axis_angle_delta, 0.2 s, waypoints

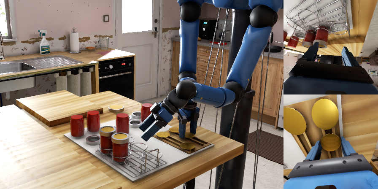R 383 80 32, 0 0 -100, -100 -1 0, 64. L 707 147 152, 56 -39 -73, 57 82 0, 77. Base. Camera 1476 1027 669, -62 -72 -30, -76 65 1

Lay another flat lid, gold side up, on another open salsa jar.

right position: -0.1 0.0 0.1; rotation: 0.59 -0.79 -0.14 0.1; gripper: 6.0
left position: 0.0 0.0 0.0
base: 0.0 0.0 0.0
